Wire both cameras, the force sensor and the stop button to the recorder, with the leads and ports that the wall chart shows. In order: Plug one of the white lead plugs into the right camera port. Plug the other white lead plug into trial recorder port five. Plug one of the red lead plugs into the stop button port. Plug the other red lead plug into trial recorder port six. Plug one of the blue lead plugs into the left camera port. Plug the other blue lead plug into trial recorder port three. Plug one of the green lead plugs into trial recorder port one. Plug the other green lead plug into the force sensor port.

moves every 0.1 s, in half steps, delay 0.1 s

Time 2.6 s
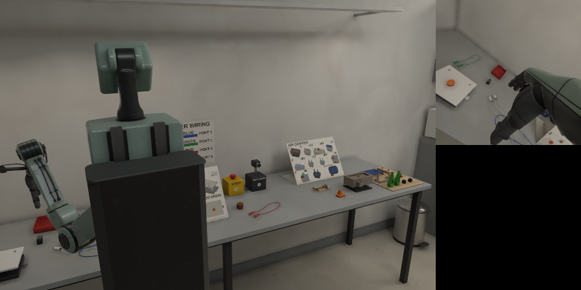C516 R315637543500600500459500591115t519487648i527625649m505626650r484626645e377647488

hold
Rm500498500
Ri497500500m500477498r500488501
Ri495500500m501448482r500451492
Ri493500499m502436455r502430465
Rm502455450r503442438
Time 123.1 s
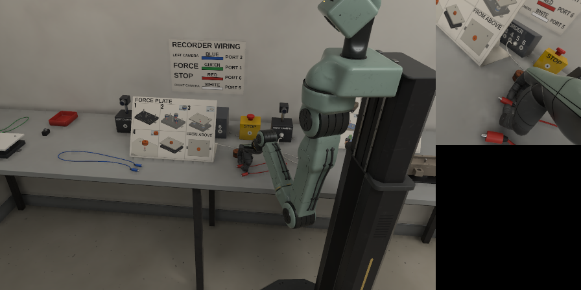C530 R527725586481598496477499597004t522537628i525567631m508553589r487549580e573708486

Rt500502500i500498499m500500499r500500499
Rt501506498i501495497m500500496r500500496
Rt501508497i502492496
Rm500500496r500500496
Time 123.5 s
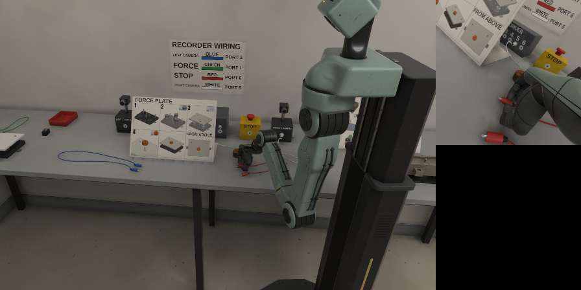C530 R527725586481598496477499597002t522538628i525566630m508553588r487549578e573708486

Rt500508498i501491496m500500496r500500497
Rm500500496r500500497
Rt501508498m500500496r500501497
R500506500
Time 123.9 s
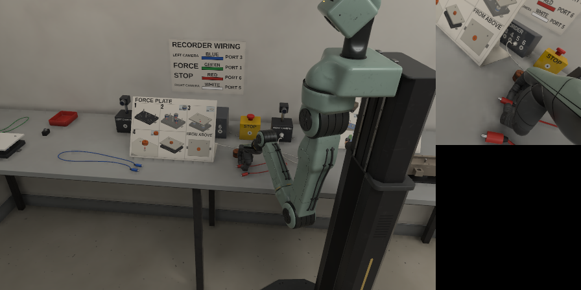C530 R527725586481598497477499597001t522539627i525565630m508553582r487549573e573708486

Rm500500496r500501497
R500502500
R500498500m500501497r500501497
R500488500499500502500
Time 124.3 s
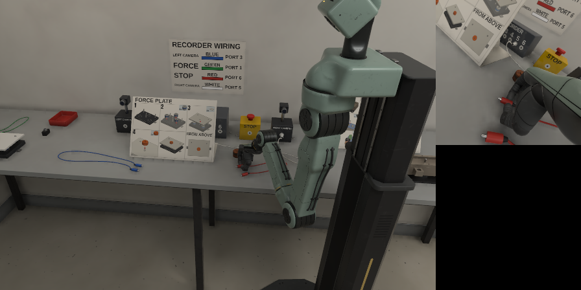C530 R527725586481598496477499597001t522539628i525565630m508553577r487550570e573708486

R502472501499502502500t501507497i502493496m500501498r500501498
R506462500499508504500t501504499i501496498r500501499
R512458503495516507500
R517460505492522510500t500503499m500500501
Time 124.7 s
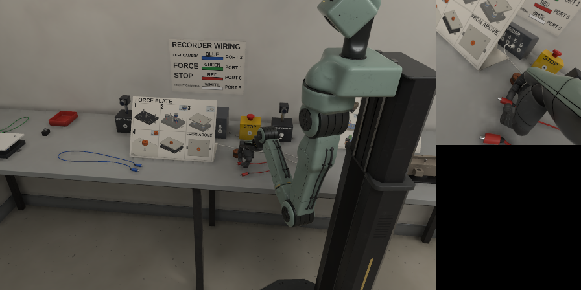C530 R528720586479598496480499598002t522539628i525565631m508554575r487551567e573708488

R520464508491528512500t500504498
R523468513489530513500r500500501
R521470517489532513500
R520474521489532513500t501504499
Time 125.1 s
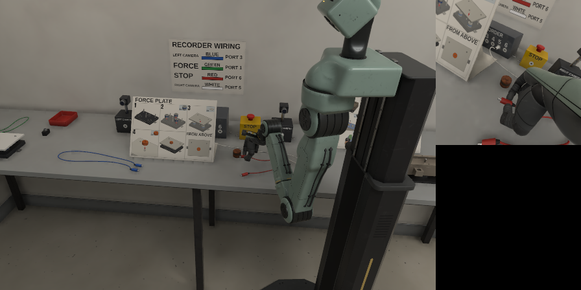C530 R532712587470595495500505600002t522538628i525566631m508554576r486552567e572707492

R519476523487532512500
R521478523487532512500
R520480525487532512500
R518482526486532514500
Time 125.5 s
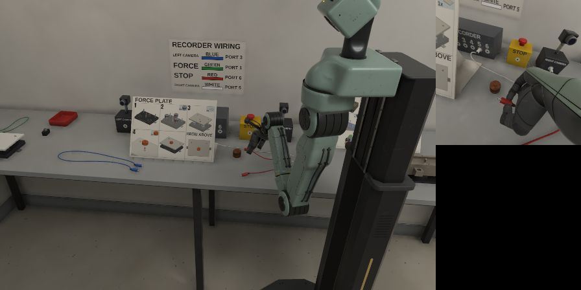C530 R536706592459591495523516596002t522538629i525565631m508554576r486552568e571705500

R518484526486532514500
R517486528489532513500
R514490529489532513500t501505498
R514494529486532514500
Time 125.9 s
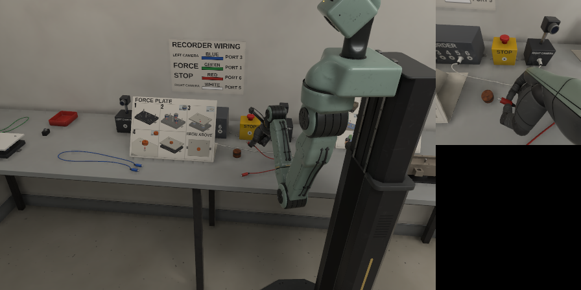C530 R539702599447585498546530584002t522538629i525565631m508554576r486552568e571703509

R514496531486530514500i501495497r500500499
R511498532489530513500t501506498i501494497
R509502532488532515500t501507497i501493496
R507506531486532514500t501508497m500500499
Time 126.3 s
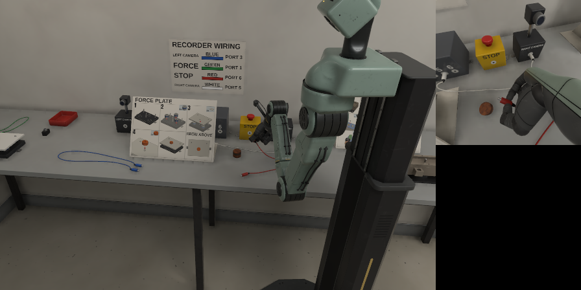C530 R542702606438578504560544567002t522538629i525565631m508554576r486552567e571700516

R505508532486530514500t501509496i501492495
R501510530486530514500
R499514530486532514500t502510496i502491495
R497518529484530513500i502491496
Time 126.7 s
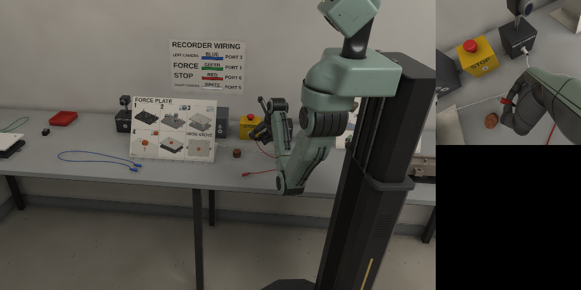C530 R542703614431572511567558546001t522539628i525565630m508554575r487552567e571697521

R494520526484530513500
R492522525482530512500
R490522524482530512500
R489522522482530512500
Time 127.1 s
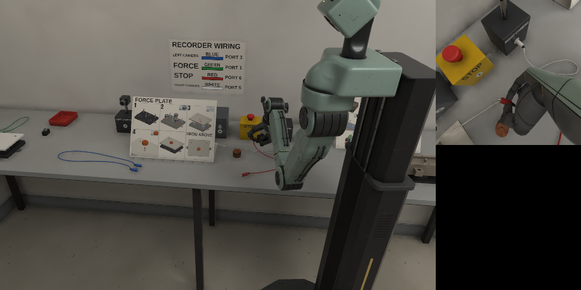C530 R541707619428567517569568525001t522539628i526565631m508554575r487552567e570695525

R487524521480528512500
R488524519480526512500
R492520516484524509500
R494514510487518506500
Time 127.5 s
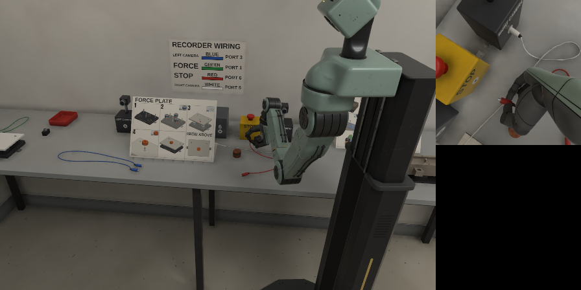C530 R538713624426563524565576499001t522539628i526565631m508554575r487552567e569692530

R494508509491512505500
R496504505495508502500t502508497i501492496
Rt501505498i500494497
Rt501505499i500495498
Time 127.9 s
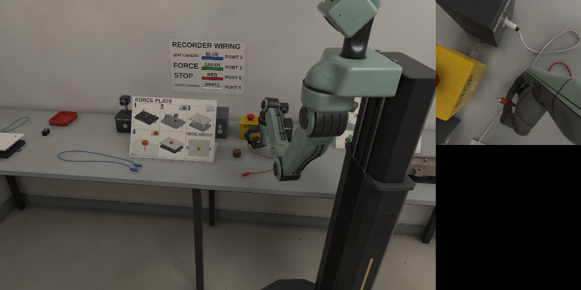C530 R537715627426562527561578487001t522539628i526565631m508554575r487552567e569691533

Rm500500501
Rr500500501
Ri501495497
hold
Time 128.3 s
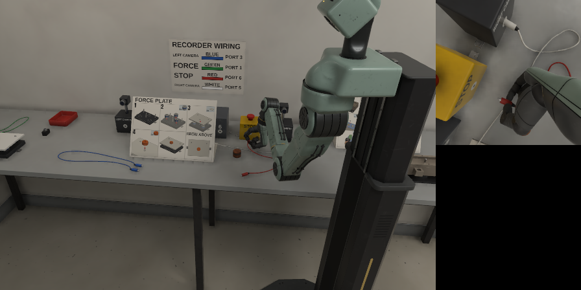C530 R537715626427562527561578486002t522538629i525565632m508554576r486552567e569690533

hold
R502500505
R502500512
R503500520499500502500
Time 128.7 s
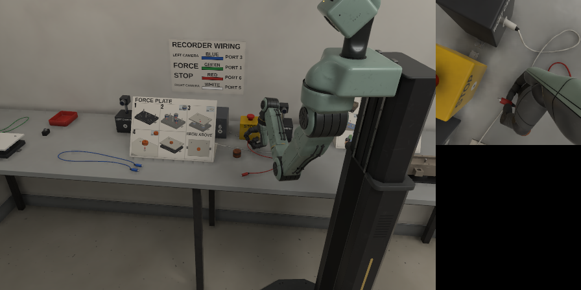C530 R537715627427562527561578486002t522538629i525565632m508554576r486552568e569690533

R504502529
R505502536498502499500
R506502539
R507500537500502500500
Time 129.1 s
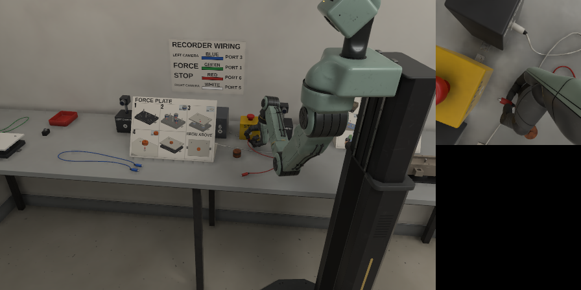C530 R538716633426562527561578485002t522538629i525565632m508554576r486552568e569687538

R505500532500502500500t502507497i501494496
R504500523500502500500t502506497i501495497r500500499
R503500514500502500500
Rt501505498
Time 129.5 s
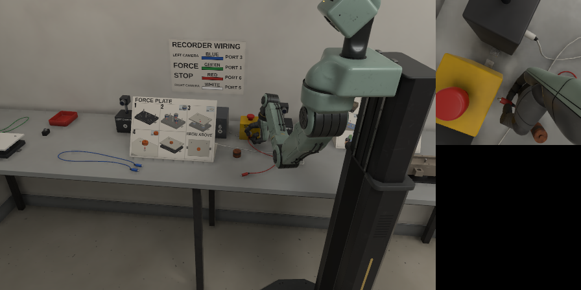C530 R539716640427562527560578484002t523538629i525566631m508554576r486552568e569682544

hold
R500498500r500500501
hold
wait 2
R499500502
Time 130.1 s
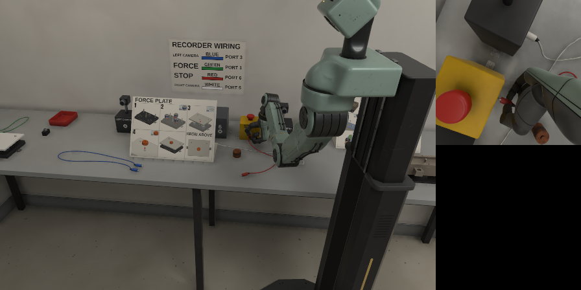C530 R539716641427562527560578484002t523538629i525566631m508554576r486552568e569682544

R500500506
R501498509
R503498510
hold
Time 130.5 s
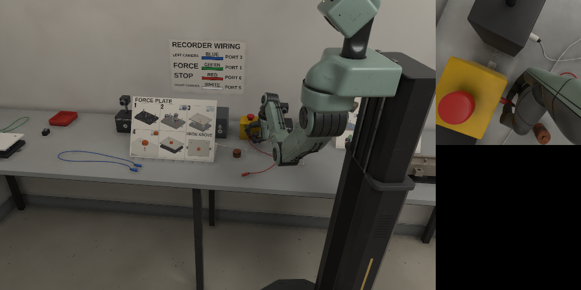C530 R539716642427562527560578484002t522538629i525566631m508554576r486552568e569681545

R501500503
Rt502507498i501494497
Rt502507497i501493496r500500499
Rt502510496i502491495
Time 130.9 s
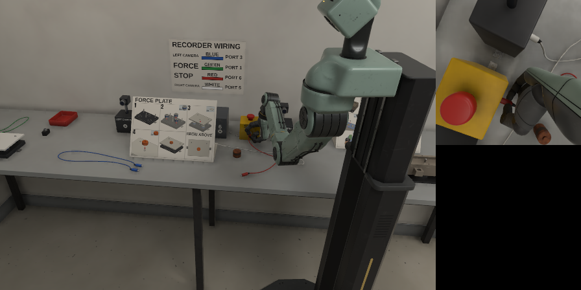C530 R539716643427562527560578484002t522539629i525566631m508554576r486552568e569680546

R499500502t503515493i503486491r500499500
R499500504t503518491i503483489r500500501
R500500506497502501500
R501500509495504502500i504483490r500501500
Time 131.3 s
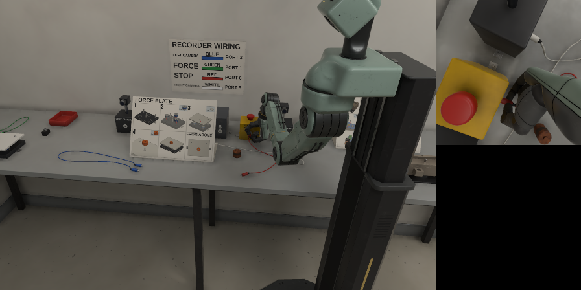C530 R539716643427562527560578483001t521540628i525565631m508554576r486551568e569680546

R500498511495504502500t504518492r500500499
R499498514495506502500m500500499
R500498517493506502500
R502498518493506502500
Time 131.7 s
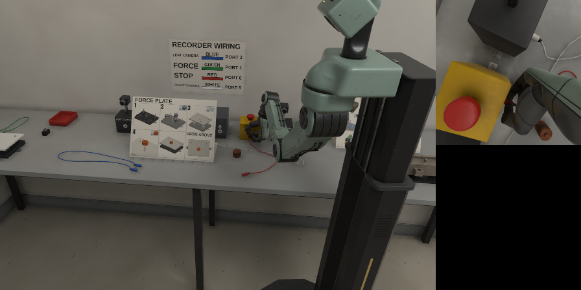C530 R539716644427562527558578478000t520540628i525565631m508554576r486552567e569678548

R500496522495506502500
R498498521495504502500
R498498521497502501500
R499498523t505517492i504482489
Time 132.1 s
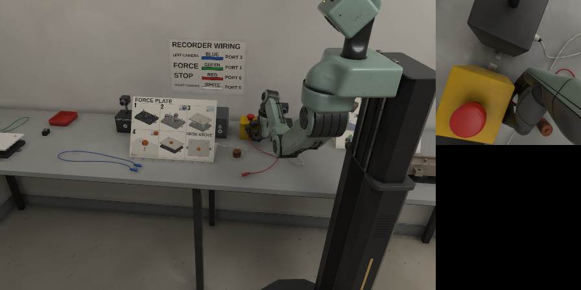C530 R539715645427562527556578472000t519541628i525566631m508554575r486552567e570675551

R501498526500500500500
R500498528
hold
R499502502500500500500
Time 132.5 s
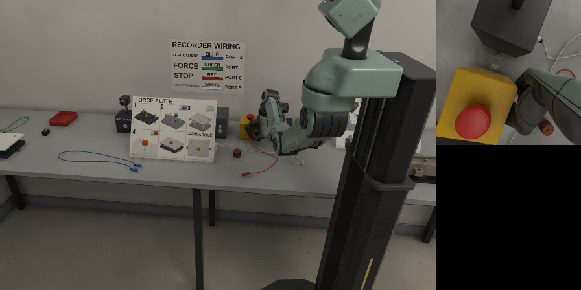C530 R540715647427563527556578471000t515542627i525566631m508554575r486552567e570673553

hold
hold
R499500504
hold
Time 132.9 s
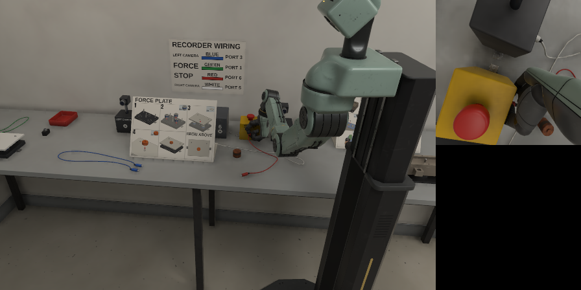C530 R540715646427562528556578471000t516541628i525565631m508554575r486552567e570674552

hold
R497498501
R498498499
R497498497
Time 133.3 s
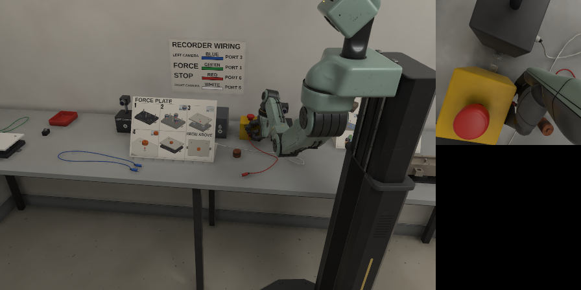C530 R540715646427563528556578471000t516541628i525565631m508554575r486552567e570674552

hold
Rt506515493i503484490
Rt506516493
Rt506517492i503483489
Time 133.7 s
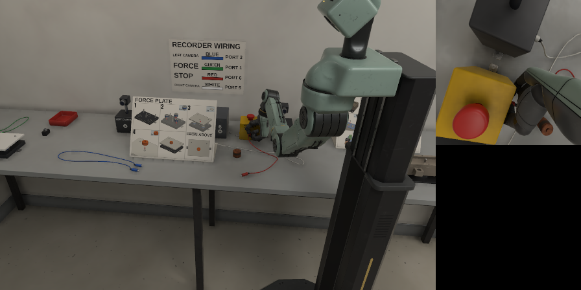C530 R540715646427562527556578471000t517541628i526565631m508554575r486552567e570674552

hold
Rt505513494i502487492
R499500502t502504498i501495497
R500500506t501500500i501500500
Rt501499500i501500500
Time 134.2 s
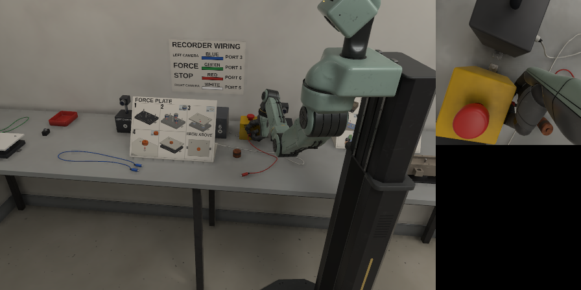C530 R540715646427562527556578471000t517540628i525565631m508554575r486552567e570674552

Rt501499500i501500500
R499500504t500499500i500500499
Rt500497500i500502499
R501498498t502493502i499508499m500499504r500499503
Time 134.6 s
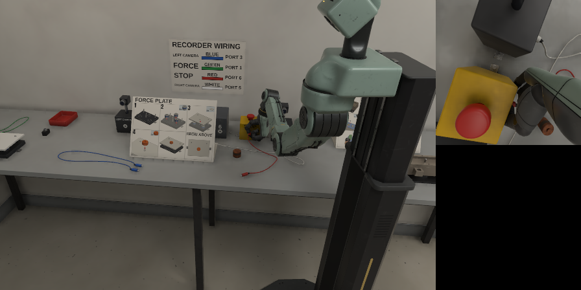C530 R539715647427562527556578471002t517539628i526568632m508554575r486552567e570674552

R504496495t503493501i498512499m500498508r500499506
R509492493t504497500i498509499m500499510r500499506
R514490492t504499500i499503500m500500507r500499507
R519486490t504500500i500499500m499500506r500499506
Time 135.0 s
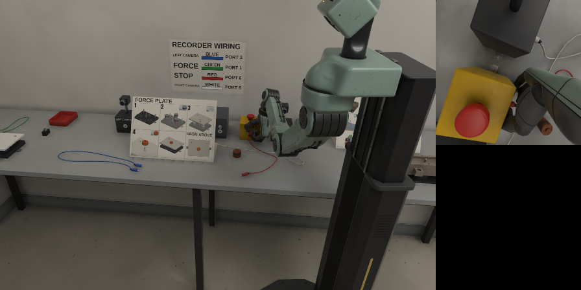C530 R541714646427563527556578471014t520532628i524579630m508552585r487550574e570674552

R522482487t503500500i500498500r500498505
R523480485t501500500
R520482487t499501500
R517486489t499502500
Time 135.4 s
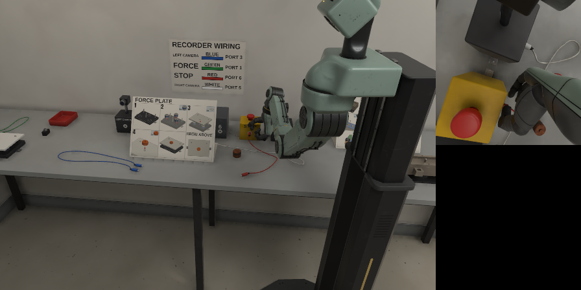C530 R545710644427562528556578471013t523532629i524577630m508552589r487548579e572676551

R514490492t499503500
R508494497
hold
hold
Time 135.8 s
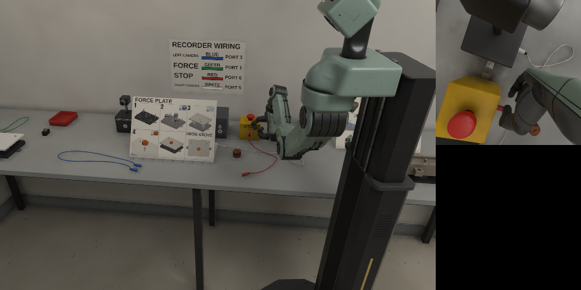C530 R548708642427562527556578471010t522535629i524577630m507552589r487548580e574677550

hold
hold
R500500496502496501500t500499500i499501500
R497500490506492500500
R498500484510486497500i500501500
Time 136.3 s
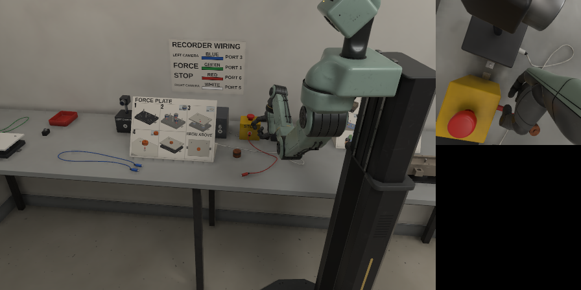C530 R548708642426562527556578472010t522535629i524577630m507552589r487548580e574677550

R496500477512480496500
R496502471515474495500
R495500468517472496500
R496500466517470496500
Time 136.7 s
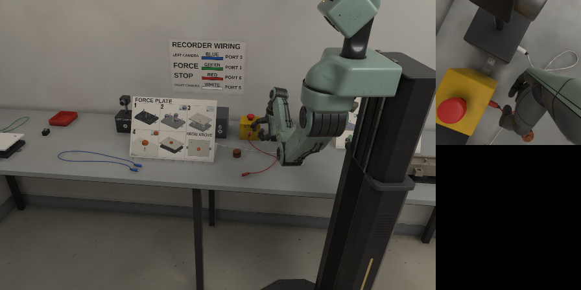C530 R547708637425562521561578488011t522535629i524578630m507552589r487548580e573682544

R496502466517468494500
R496502466516468493500
R498502467516470493500
R498502467516470493500
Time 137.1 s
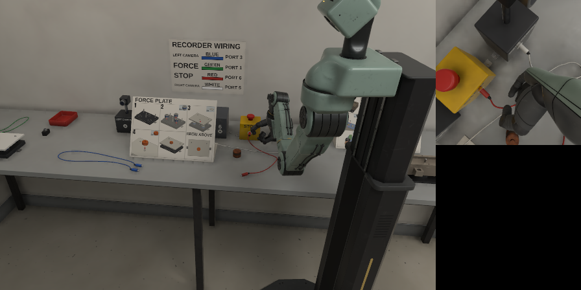C530 R546709629424564511565575513011t522534629i524578630m507552589r487548580e573688537

R496502466516468493500
R496502466516468493500
R498502467516470491500
R498502467516470491500
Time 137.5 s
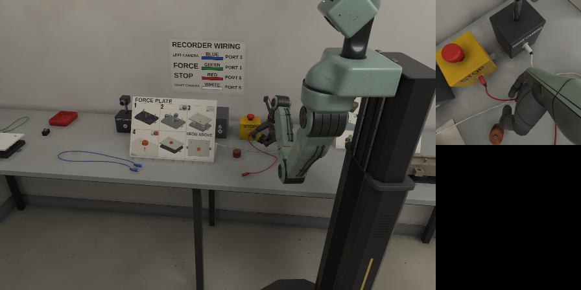C530 R545709621426567502563568538011t522534629i524578630m507552589r487548580e574693530

R498502467514470492500
R498502467514470492500
R495502468516470491500
R495502468516470491500
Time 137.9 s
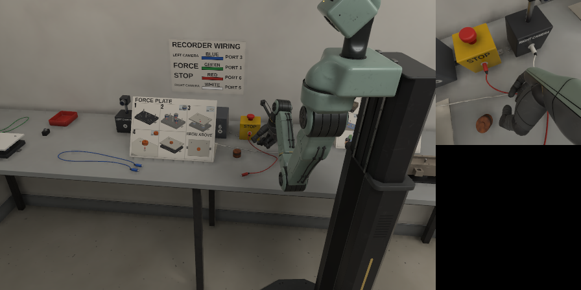C530 R545710613431572493556558559011t522534629i524578630m507552589r487548580e574697522

R496502466516470493500
R496502466516470493500
R495502468516470491500
R493504467516468491500
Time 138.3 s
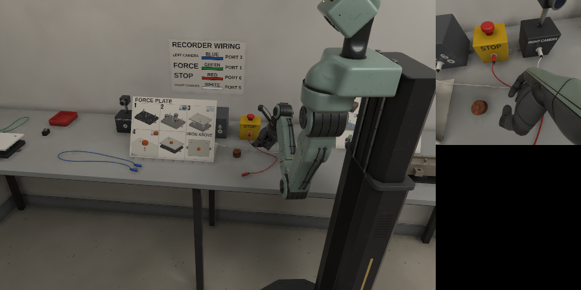C530 R545711605440579487542545579011t522534629i524578630m507552589r487548580e574701513

R493504467516468493500
R495502468516470493500
R496502466514470491500
R494502465514470491500
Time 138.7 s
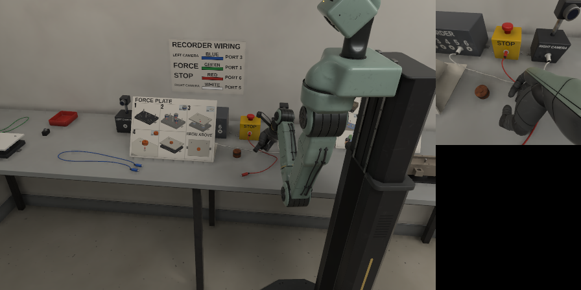C530 R544711599447584484526533591011t522534629i524578630m507552589r487548580e574703507

R494502465516470491500
R494504465516470491500
R494504465514470491500
R493504467514470492500
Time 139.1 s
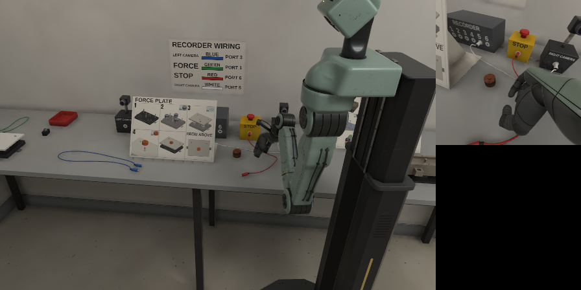C530 R543712591458589484506520598011t522534629i524578630m507552589r487548580e575706499

R494504465514470492500
R494502465514470491500
R494502465514468491500
R494504465513468490500
